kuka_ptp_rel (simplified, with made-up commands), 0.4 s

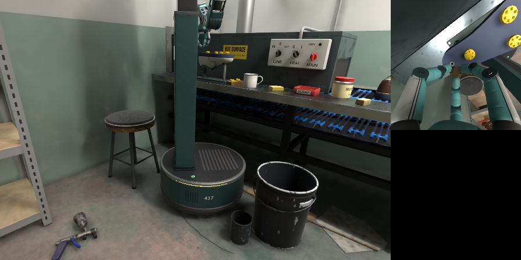R joints -98 28 91 -19 -83 -154, 48 498 918, 0 0 -100, -37 -93 0, 22, tips 0 -19 152, 17 10 151, -17 10 152. Torso joints 703. Base. Camera -197 -1219 910, 11 93 -35, 99 -11 3

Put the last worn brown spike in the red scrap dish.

PTP_REL {A1 2.43, A2 -8.42, A3 19.13, A4 -6.88, A5 -14.16, A6 6.15}
GRIP(7.2)
